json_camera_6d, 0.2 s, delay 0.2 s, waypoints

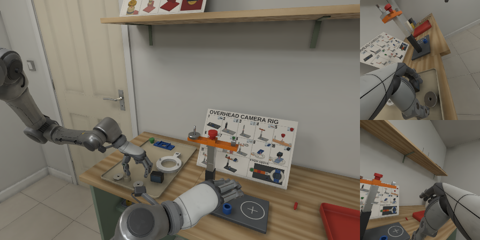R 93 208 538, 49 39 78, 75 -64 -16, 104, tips 9 -10 133, 25 112 135, 6 113 135, -11 113 131. L -186 230 880, 0 92 39, -100 -1 1, 60, tips 12 -13 134, 25 -89 135, 7 -89 135, -11 -44 72. Base. Camera 624, -1 -92 -38
{"right": {"position": [0.093, 0.208, 0.538], "rotation": [-0.435, -0.665, 0.608, 0.755, -0.637, -0.157], "gripper": 0.104, "thumb": [0.009, -0.010, 0.133], "index": [0.025, 0.112, 0.135], "middle": [0.006, 0.113, 0.135], "ring": [-0.011, 0.113, 0.131]}, "left": {"position": [-0.186, 0.230, 0.880], "rotation": [-0.012, 0.388, -0.922, -1.000, -0.007, 0.010], "gripper": 0.060, "thumb": [0.012, -0.013, 0.134], "index": [0.025, -0.089, 0.135], "middle": [0.007, -0.089, 0.135], "ring": [-0.011, -0.044, 0.072]}, "base": [0.000, 0.000, 0.000]}

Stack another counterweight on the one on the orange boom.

{"right": {"position": [0.093, 0.208, 0.538], "rotation": [-0.439, -0.660, 0.610, 0.749, -0.643, -0.156], "gripper": 0.104, "thumb": [0.009, -0.010, 0.133], "index": [0.025, 0.112, 0.135], "middle": [0.007, 0.113, 0.135], "ring": [-0.011, 0.113, 0.131]}, "left": {"position": [-0.185, 0.245, 0.885], "rotation": [-0.019, 0.382, -0.924, -1.000, 0.001, 0.021], "gripper": 0.061, "thumb": [0.013, -0.012, 0.134], "index": [0.025, -0.089, 0.135], "middle": [0.007, -0.090, 0.135], "ring": [-0.011, -0.044, 0.071]}, "base": [0.000, 0.000, 0.000]}
